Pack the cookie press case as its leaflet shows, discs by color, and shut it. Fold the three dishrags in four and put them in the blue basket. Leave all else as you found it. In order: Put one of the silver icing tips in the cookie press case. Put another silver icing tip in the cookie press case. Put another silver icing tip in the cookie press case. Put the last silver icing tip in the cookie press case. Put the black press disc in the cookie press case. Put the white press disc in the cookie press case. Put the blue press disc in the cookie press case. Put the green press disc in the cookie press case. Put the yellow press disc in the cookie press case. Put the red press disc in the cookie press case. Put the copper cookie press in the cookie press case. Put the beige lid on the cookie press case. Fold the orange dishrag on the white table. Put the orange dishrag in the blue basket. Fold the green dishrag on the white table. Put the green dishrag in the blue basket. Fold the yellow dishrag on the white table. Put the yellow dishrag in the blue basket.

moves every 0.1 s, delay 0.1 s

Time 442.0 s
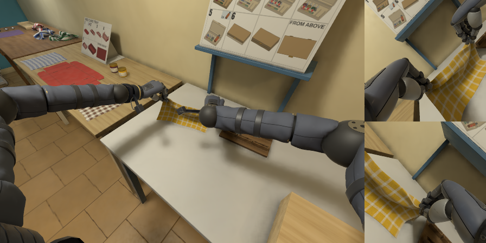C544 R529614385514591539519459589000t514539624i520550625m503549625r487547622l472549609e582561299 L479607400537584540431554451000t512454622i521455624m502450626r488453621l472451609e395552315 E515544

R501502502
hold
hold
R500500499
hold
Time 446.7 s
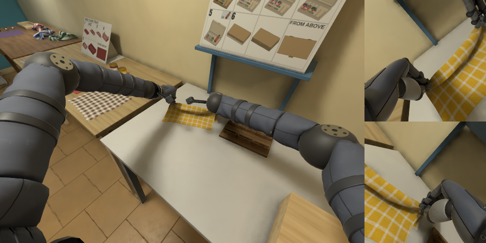C544 R536623401510595529521470593000t514539624i520550625m503549625r487547622l472549609e573566301 L486624415513596525444528422000t512454622i521456624m502451626r488453621l472451609e431541330 E515544

R502510505498500501500 L502508504499500501500
R503510505 L501509504498500501500
R502510505499500500500 L502508505498500501500e506510502
R502511504498500501500 L502509504498500501500
R502511504 L501507504
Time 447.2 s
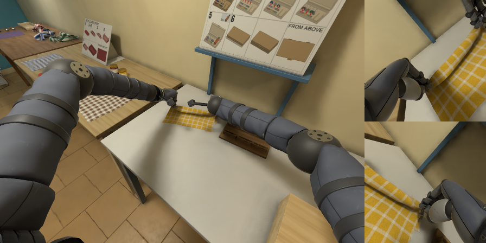C544 R537629404509596526521473594000t514539624i520550625m503549625r487547622l472549609e568570301 L487630417512597522443525422000t512454622i521456624m502451626r488453621l472451609e435546331 E515544

R502505504 L501502506499499501500
R501504501499500500500 L501505501
hold
hold
hold
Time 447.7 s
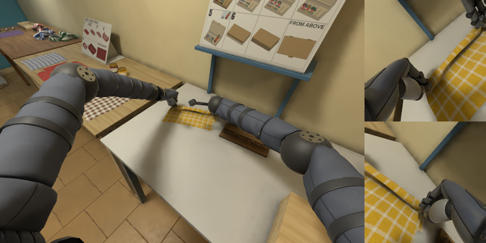C544 R538631405508597524521475594000t514539624i520550626m503549625r487547622l472549609e566571301 L487631419511597521444524421000t512454622i521456624m502451626r488453621l472451609e437547332 E515544

hold
Rt503523490i499486494m502497498r500503500l499503501e500505499 L500499500t506484492i498508496m502506496r499497501l499497501
Rt502505497i501503499m500510500r499512501l498512502 Lt504502499i500493501m501492499r499488501l498487502
Rt501485500i502518501m500521501r499521501l499524501 Lt503522502i501478502m500482500r499477502l499475501
Rt502479501i502521501m500523501r500522500l500522500 Lt505528503i502470502m500475501r500478500
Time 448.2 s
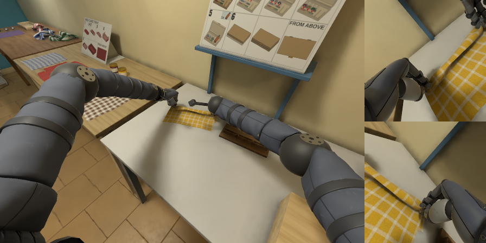C544 R538631405508597524521475594003t514539623i520556625m503558625r487558623l470561611e566572301 L487631419511597521444524421000t511457621i520449624m503443626r487441623l470438611e437547332 E515544

Rt501478501i501521499m501517500r501514499l501513499 Lm501483500r501486499l501489499
Rt500489500i500511499m501508499r501510499l502507498 Lm501491499r501491498l502493498
Ri500504499l501505499
Rm500501500 Lt500501500r500497500
hold
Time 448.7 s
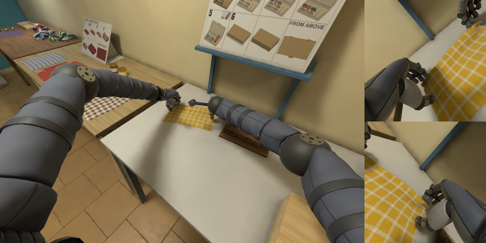C544 R538631405508597524521475594043t515518624i521575625m504576625r488576622l472578609e566572301 L487631419511597521444524421042t515482624i521424626m504425625r487424622l473422609e437547332 E515544

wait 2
Re500505499
R500498500 L500498500
R500496500 L500495500
R499491499501500500500 L500491499
R499488497 L500488497501500499500
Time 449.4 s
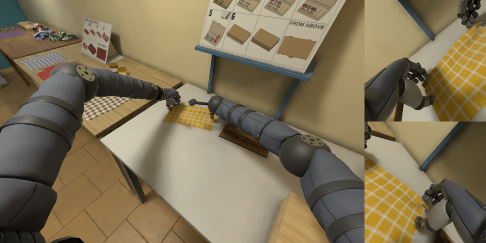C544 R538630405508597524521474594043t515518624i521575625m504576625r488576622l472578609e567573300 L487630419511597521444524421042t515482624i521424626m504425625r487424622l473422609e436545331 E515544

R498487494503500499500 L497486494503500499500
R496486490504500498500 L495486490504500499500
R494488487504500498500 L494487487504500498500
R493490485503499499500 L494490485503499498500
R494495485501498500500 L495494486502497499500
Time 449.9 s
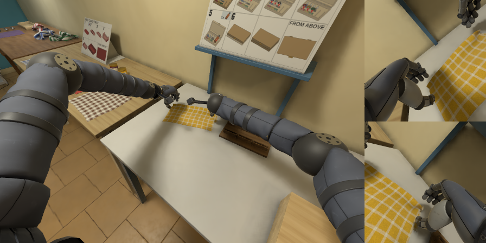C544 R536623401511595530520468593043t515518624i521575625m504576625r488576622l472578609e575571299 L485623414513595527445530422042t515482624i521424626m504425625r487424622l473422609e426539329 E515544

R495498487498496501500 L496497489499495500500e489493495
R495501488496495501500 L496501489496494501500e493495497
R495502489495495501500 L495502489496494501500
R495503489495495502500 L496503490496494501500
R496504490495495502500 L497505492496494501500e502495499
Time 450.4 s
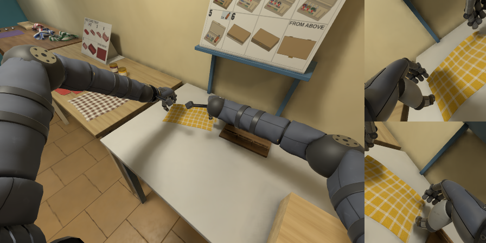C544 R533623393507596526513473595043t515518624i521575625m504576625r488576622l472578609e581570298 L483623408510596525453527416042t515482624i521424626m504425625r487424622l473422609e424535327 E515544

R498506493495496502500 L498506494495496502500e501500500
R499507496494499502500 L497507495494499502500e503500501
R499507498493500502500 L498506497493500502500e505499501
R498506498493500502500 L499506498493500502500e507502503
R499507499493500502500 L500507499493500502500e508503503
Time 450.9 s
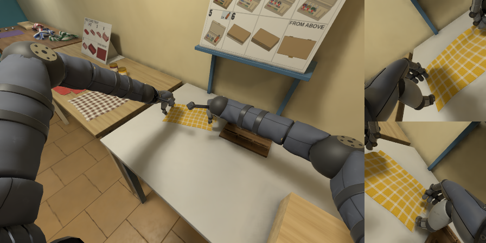C544 R531626390502599515510484598043t515518624i521575625m504576625r488576622l472578609e580570298 L481626405506599515456516411042t515482624i521424626m504425625r487424622l473422609e426535328 E515544

R499507499494500502500 L500508499493500502500e509503503
R500507499494500502500 L500507500494500502500e505505502
R500506500495500501500 L500506500495500502500
R500505500496500501500 L500505499496500501500
R499504500497500501500 L500504499497500500500
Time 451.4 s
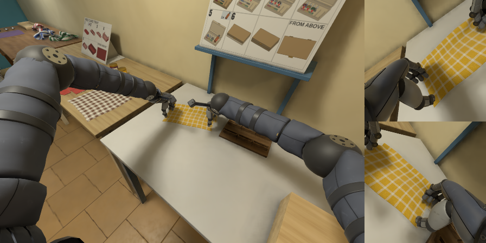C544 R531630389499600504511496599043t515518624i521575625m504576625r488576622l472578609e577571299 L481630404503600503456504410042t515482624i521424626m504425625r487424622l473422609e427538329 E515544

R500502500 L500503500498500500500
R501501500499500500500
R501500500
hold
hold
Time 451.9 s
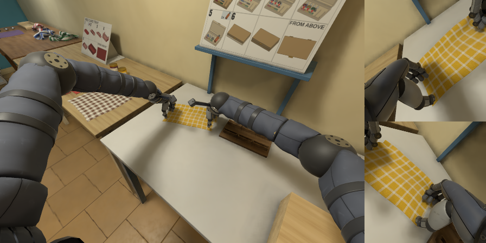C544 R531631389499600502511499599043t515518624i521575625m504576625r488576622l472578609e576571299 L481631404503600501456502410042t515482624i521424626m504425625r487424622l473422609e427540329 E515544

hold
R501503500 L500503500e498506501
R502506500 L501506501499500501500e497510500
R501507501 L500507501e499510501
R501506501 L500506501e500509502
R501504500499500500500 L500504500e498506500
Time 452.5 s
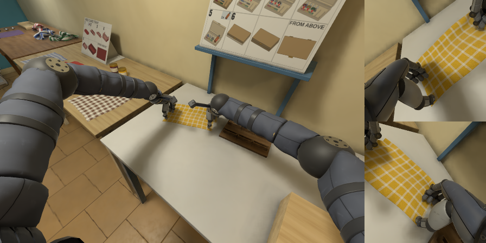C544 R531633390499600502511498599043t515518624i521575625m504576625r488576622l472578609e575573299 L481633404502600500456501410042t515482624i521424626m504425625r487424622l473422609e426544329 E515544

hold
hold
hold
L501501500
R500503500 L501504500
R500507500 L500507500
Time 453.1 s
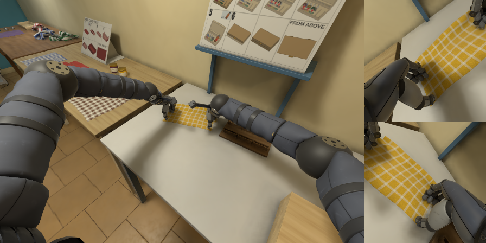C544 R531634390499600501511499599043t515518624i521575625m504576625r488576622l472578609e575573299 L481634404502600500456501410042t515482624i521424626m504425625r487424622l473422609e426545330 E515544

R500508500 L500506500
R500506500
R500505499 L500502499
R500506499 L500503500
Rt500501500 L500504500
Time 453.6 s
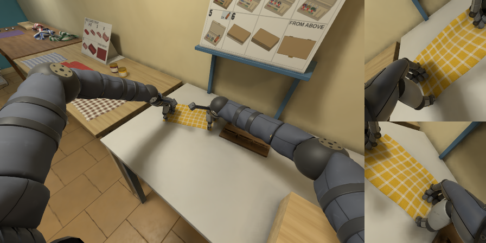C543 R531636390499600502510498599043t515518624i521575625m504575625r488576622l472578609e574574299 L481636405502600500456501410042t515482624i521424626m504425625r487424622l473422609e427546330 E515544

R500506500m500500501 L500504500i499500499
R500507500 L500505500
L500505500499500501500
Rt500501501 L500505500
Ri501500501
L500506500i500501501m500499501
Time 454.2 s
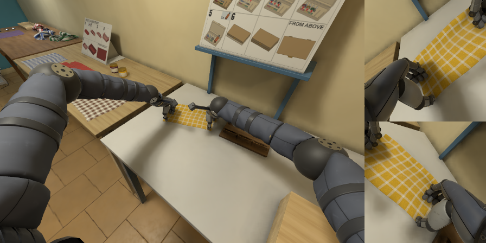C543 R531636391499600502511499599042t515518625i521575626m504575625r488576622l472578609e574574300 L481636405501600501456501410042t515482624i520425625m504425625r487424622l473422609e427546331 E515544

Rt501501500 Lt500499500
hold
L499506500i501500500m501499501
hold
R500507500500500500500 L499506500500500500500m501498501
R500508500501500500500i500500499
L500506500500500500500
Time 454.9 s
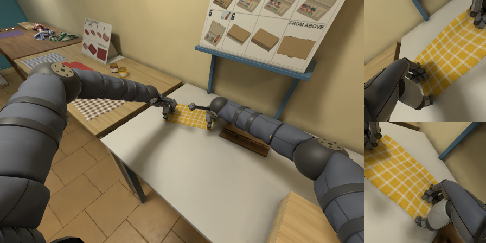C543 R531636391499600503511497599042t514518625i521575626m504575625r488576622l472578609e575574300 L481636405502600502456502410041t515481624i521425625m505425625r487424622l473422609e427546331 E515544

Rm501500501 Lm500498500
Lm499498500
Lt501500500
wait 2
Rm500501500 Li499500500
Lt502501500m500500501
R501507500t501505500i500496500m499495500r500495500l500496500 Lt501496500i500505500m500504500r500505500l500506500
L499507501m500505500
Rt500505500i500496500r500495500l501496500 Li500505500m500505500r500505500l500506500
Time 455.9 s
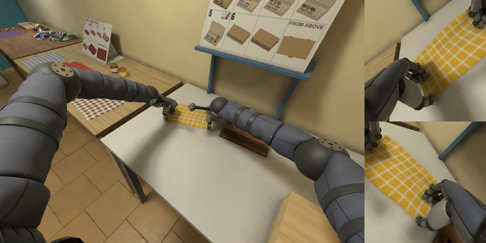C543 R531636390499600503510497599038t515520625i521573625m504573625r488573622l472576609e575574299 L482636405502600502456503410039t515480624i521427626m504426625r487427622l473425609e427546331 E515544

Rt500505500i500496500m500495500r500495500l501495500 Lt500496500i500505500m500505500r500505500l500505500
Rt500505500i500496500m500495500r500495500l500495500 Li500505500m500505500r500505500l500505500
Rt500505500i500496500m500495500r500495500l500496500 Lt500496500i500506500m500505500r500505500l500505500
Rt500506500i500496500m500495500r500495500l500495500 Lt501496500i500506500m500504500r500505500l500505500
Ri500496500m500495500r500495500l500495500 L499508500t501496500i500506500m500504500r500505500l500505500
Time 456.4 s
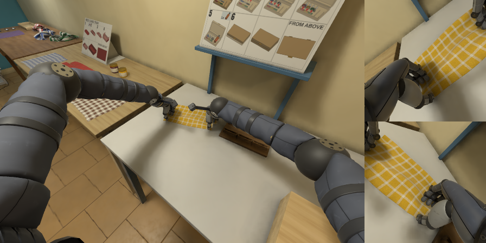C543 R531636390499600503510497599027t514524625i521567625m504565625r488566622l472569609e575574299 L482636405502600502456503410028t514477624i521434626m504434625r487434622l473434609e427546331 E515544

Rt501506499i500496500m500495500r500495500l500495500 Lt501496500i500506499m500504500r500505500l500505500
R501506501t501506499i500496500m500495500r500495500l500494500 Lt500496500i500506499m500504500r500506500l500505500
Rt501505500i500496500m500496500r500495500l500494500 Lt500495500i500506499m500504500r500506500l500505500
R501507501i500496500m500496500r500495500l500494500 L498508501i500504500m500504500r500506500l500505500
Rt500503500i500496500m500496500r500494500l500494500 L498507501t501495500i500504500m500504500r500506500l500505500
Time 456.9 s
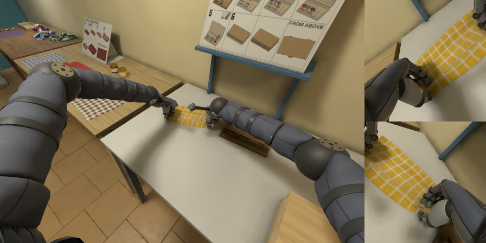C543 R531636390499600503510497599013t515531624i521560625m504558625r488558622l472560609e575574299 L482636405502600502456503410016t514472624i521442625m504441625r487443622l472442609e427546331 E515544

R501507501t500505500i500496500m500496500r500494500l500494500 Lt501495500i500504500m500504501r500506500l500505500
Rt500505500i500496501m500496501r500494500l500494500 Lt501495500i500505500m500504501r500506500l500505500
Rt500505500i500496500m500496501r500494500l501494500 Lt500495500i500505500m500504500r500505500l500505500
Rt500506500i500495500m500496500 Lt500494500i500505500m500505500l500504500
R501507500t500507500i500494500m500499500 Lt500493500i500506499m500505500
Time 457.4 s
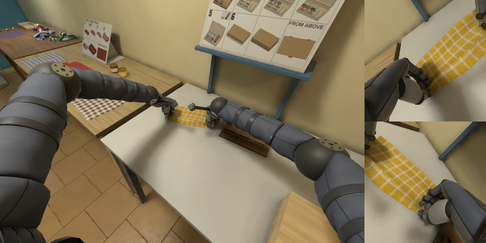C543 R531636391499600503510497599004t515535625i521554626m504553625r487549622l472551610e575574299 L482636405502600502456503410005t515467625i521447626m504446625r487452622l472449609e427546331 E515544

Rt500506499i500494499m500501500 Li500506498m500505500
Rt500502499i500494499 Li499502499m500501499
R502507501t501515495i499493497m500495498 Lt501483495i499507498m500504498
Rt503525490i498488495m501492497 Lt503473490i498513495m501507497
Rt504534485i498486493m501491496 Lt504468485i498517492m501508496
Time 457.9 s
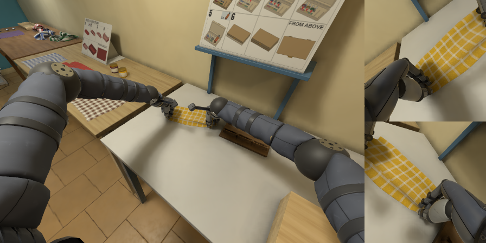C543 R531636391499600503510497599000t515536625i521549625m504553625r488547622l473549610e575574299 L482636405502600502456503410000t515463625i521449626m504450625r487453622l472451609e427546331 E515544

R501508501 Li498517492
Ri499486493m500492496 Li498517492
R502508500
hold
Ri499486493 L498507501
L498506501
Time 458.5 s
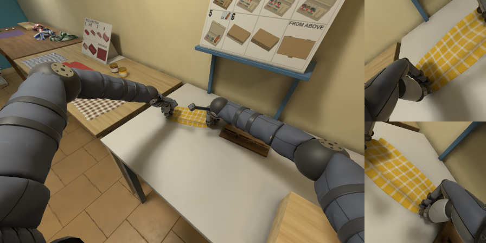C543 R531636390499600503510497599000t514537625i520549625m503552625r488547622l473549610e575574299 L482636405502600502456503410000t516463625i522450626m505451625r487453622l472451609e427546331 E515544

hold
hold
hold
hold
hold
hold
R502507500
hold
R502508500
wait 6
R502504500 L499503501
R502500500 L499498501500501500500e493501498
R501493499501501499500 L498491500501501500500e488500497
R500485498 L498484499e485498495
R500478496502501499500 L498478498503500499500e484496495
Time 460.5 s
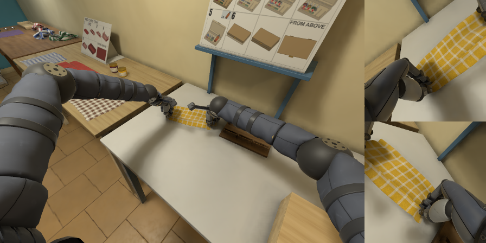C544 R531633389500600504511496599000t514538625i520549625m503551625r488547622l473549610e576572298 L481632404502600502456503410000t516462625i522449626m505451624r487453622l472451609e423545328 E515544

R500475495503501499500 L498475496504501499500e481494493
R499475494505501498500 L498475496505502499500e479496492
R498476493506501498500 L497476496505501498500e478498491
R498479494505501499500 L497478496505501498500e480502492
R498483494504501499500 L498481496504501499500
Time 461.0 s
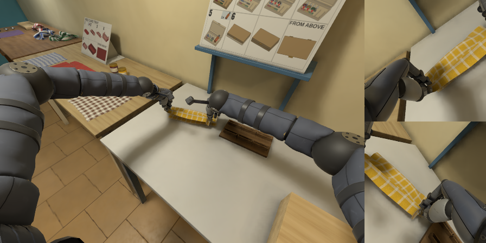C544 R530619387502599513513487598000t514538625i520549625m503551625r488547622l473549610e582567298 L480619402505599512454513412000t516462625i522449626m505451624r487453622l472451609e412544324 E515544

R499486496503501499500 L498487497503501499500
R500490498 L499491499
R500496499 L499496499501500500500
R500499499500500499500
hold
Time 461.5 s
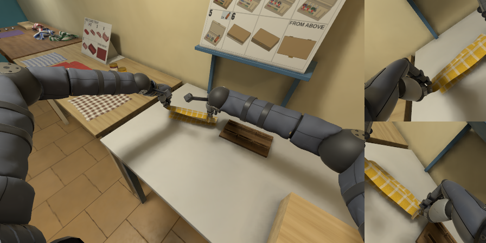C544 R529615385504599516513484598000t514538625i520549625m503551625r488547622l473549610e583565298 L480615401506599515453516413000t516462625i522449626m505451624r487453622l472451609e409543323 E515544

hold
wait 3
R500497499501500500500 L499497499
R499492498502500500500 L499492498501500499500
R499487496502501500500 L499487497502501499500
R498483494503501499500 L498484496503501499500
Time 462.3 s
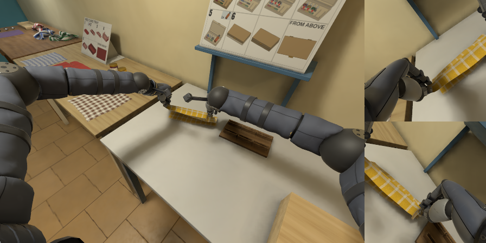C544 R529613385504598518513482597000t514538625i520549625m503551625r488547622l473549610e584564298 L480612401507598516453518413000t516462625i522449626m505451624r487453622l472451609e407542322 E515544

R497478493504500499500 L498479495504501499500
R497475492504501499500e506486499 L498477493504501498500
R496475490504501499500 L497476492504501498500e488490491
R495476489504501499500 L496477491503501499500
R495476488504501499500 L496477490503501499500
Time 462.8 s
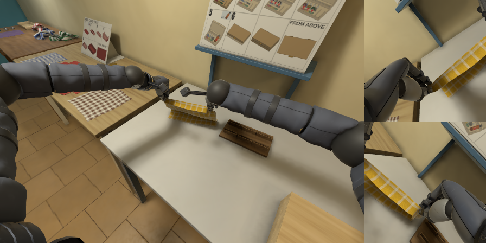C544 R527600381506597525515474596000t513538625i520549625m503551625r488547622l473549610e587558297 L478600398510597523452525416000t516462625i522449626m505451624r487453622l472451609e400538317 E515544

R494477487503501499500 L496477489504501498500
R494478486503501498500 L495478488504501498500
R493478484504501498500 L494479487503501499500
R492480483504502499500 L494480485503502499500
R492482481503502499500 L494481484504502499500
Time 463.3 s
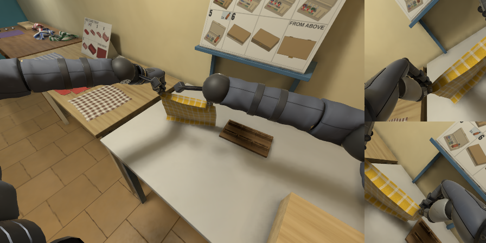C544 R524589374509595531516468593000t513538625i520549625m503551625r488547622l473549610e588554297 L476589392513595529452531418000t516462625i522449626m505451624r487453622l472451609e394537312 E515544

R491484480502501498500e497488501 L492484482503501499500
R491486479502501499500e497489501 L491485481502501499500
R490488477502501499500e497493501 L491487480502502499500
R490489477502502499500e494492502 L492488480502502499500
R492492480 L492492481502501499500
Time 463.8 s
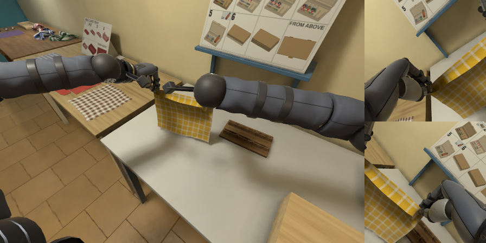C544 R519580362512592536518462591000t513538625i520549625m503551625r488547622l473549610e586548298 L471580381516593535450538422000t516462625i522449626m505451624r487453622l472451609e383538301 E515544

R493494483501501499500 L493493484501501499500
R494496487501501499500 L495496488501501500500
R496497491 L497497492501501500500
R499498495 L498498496
hold
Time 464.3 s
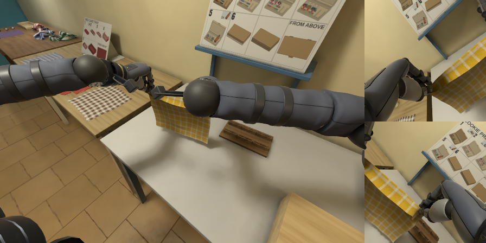C544 R516577354514592538519460590000t513538625i520549625m503551625r488547622l473549610e584547298 L469576374517591537449540424000t516462625i522449626m505451624r487453622l472451609e379540296 E515544

hold
hold
R500500500
L500500499
hold
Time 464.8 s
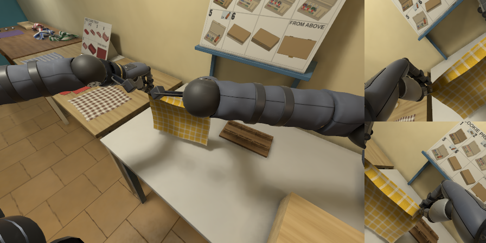C544 R516576354514592538519460590000t513538625i520549625m503551625r488547622l473549610e584547298 L468576374518591536449540424000t516462625i522449626m505451624r487453622l472451609e379540296 E515544

hold
hold
hold
hold
hold
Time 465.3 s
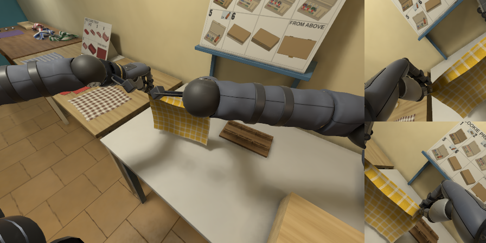C544 R516576354514592538519460590000t513538625i520549625m503551625r488547622l473549610e584547298 L468576374518591536449540424000t516462625i522449626m505451624r487453622l472451609e379540296 E515544

hold
hold
hold
hold
hold
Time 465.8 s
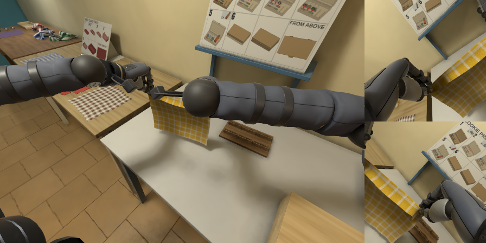C544 R516576354514592538519460590000t513538625i520549625m503551625r488547622l473549610e584547298 L468576374518591536449540424000t516462625i522449626m505451624r487453622l472451609e379540296 E515544

hold
R500503500 L500503500
R500506500 L501506501499500501500e502496502
R500510501499500500500 L501510501
R501514502498500501500 L501513502498500501500
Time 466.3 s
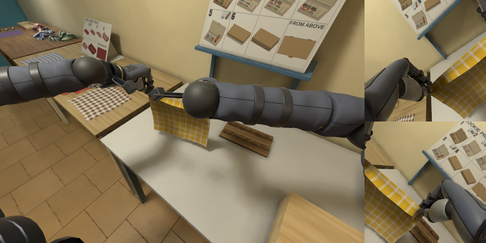C544 R516578354514592538519460590000t513538625i520549625m503551625r488547622l473549610e584548298 L469578374517592536449539424000t516462625i522449626m505451624r487453622l472451609e379540297 E515544

R502516505498500501500 L502517504497500501500
R503517508498500501500 L504517507498500501500
R504517510497500501500 L505517509498500501500
R506516511497500501500e503506499 L505516511497500501500
R506515511497500502500e502504499 L505515512497500501500
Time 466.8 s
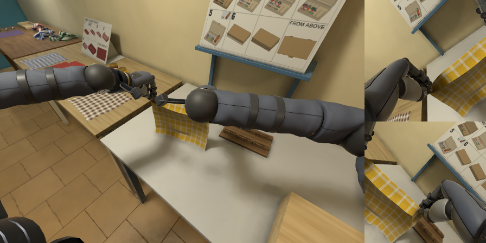C544 R517587358512594533520465592000t513538625i520549625m503551625r488547622l473549610e585553298 L470588378515594531448534422000t516462625i522449626m505451624r487453622l472451609e383540302 E515544

R506515512497500502500 L506514512497500502500
R505514513497500501500 L506515513497500502500
R506514513497500501500 L506514513497500501500
R506514513497500502500 L505514513497500501500
R506514513497500502500 L505514513497500502500
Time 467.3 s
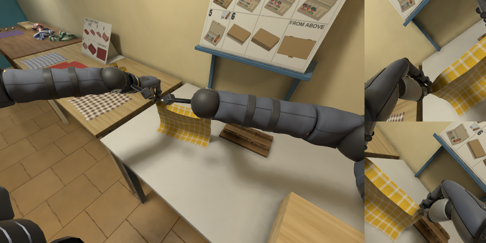C544 R520596365510596527521472594000t513538625i520549625m503551625r488547622l473549610e586557298 L473596385513596525447528420000t516462625i522449626m505451624r487453622l472451609e390539309 E515544

R506514513497500502500 L506514514496500502500e516495513
R506514513496500502500 L506514514496500501500e517495513
R506514514496500502500 L506513513497500501500
R505514513496500502500 L506514512496500502500
R504515512496500502500 L505515512496500502500
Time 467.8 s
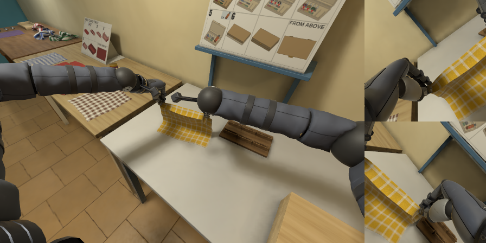C544 R523604372506598520522479595000t513539625i520549625m503551625r488547622l473549610e585561298 L476604392510598518446521418000t516462625i522449626m505451624r487453622l472451609e399538316 E515544

R505515511497500501500 L505515512497500502500
R505514509498500501500 L504514509498500501500
R503513506498500501500 L503512506498500501500
R502509503 L501510504
R501506502499500501500e500499500 L501507502499500500500
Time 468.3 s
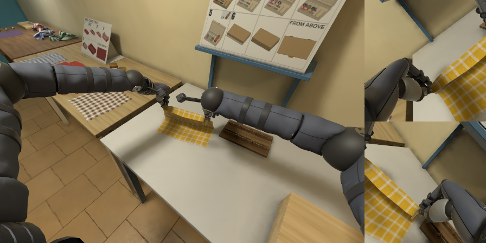C544 R525612377504599514522485596000t513539625i520549625m503551625r488547622l473549610e583565298 L478612397507599512446514417000t516462625i522449626m505451624r487453622l472451609e405541321 E515544

R501504501
L500500500
hold
hold
hold
hold
